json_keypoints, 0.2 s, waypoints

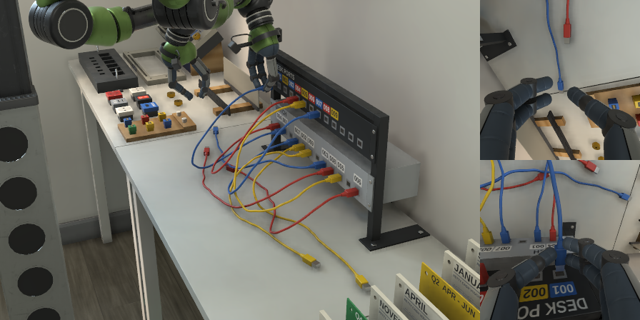R 474 178 1005, 7 16 -98, -12 98 15, 7, tips 0 -12 144, 12 11 146, -12 13 146. L 355 354 946, 31 -5 -95, -84 46 -29, 18, tips 0 18 145, 12 -17 146, -12 -17 146. Base. Camera -114 -1194 1527, 32 84 -43, 93 -37 -3
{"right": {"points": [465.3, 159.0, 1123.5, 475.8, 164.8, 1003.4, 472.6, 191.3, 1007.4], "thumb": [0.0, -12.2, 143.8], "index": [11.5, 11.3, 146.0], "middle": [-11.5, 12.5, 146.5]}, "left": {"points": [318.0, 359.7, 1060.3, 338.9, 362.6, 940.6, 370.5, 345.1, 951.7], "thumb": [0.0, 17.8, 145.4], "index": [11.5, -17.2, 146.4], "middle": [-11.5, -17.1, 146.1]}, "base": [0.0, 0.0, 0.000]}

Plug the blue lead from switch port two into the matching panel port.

{"right": {"points": [484.7, 158.6, 1123.5, 495.8, 168.3, 1004.0, 493.2, 187.9, 1007.0], "thumb": [0.0, 4.4, 136.1], "index": [11.5, -1.4, 140.5], "middle": [-11.5, -2.9, 140.2]}, "left": {"points": [317.6, 359.1, 1060.4, 338.1, 362.3, 940.6, 370.6, 344.4, 952.0], "thumb": [0.0, 19.1, 145.6], "index": [11.5, -17.2, 146.2], "middle": [-11.5, -17.9, 146.5]}, "base": [0.2, 0.0, 0.000]}
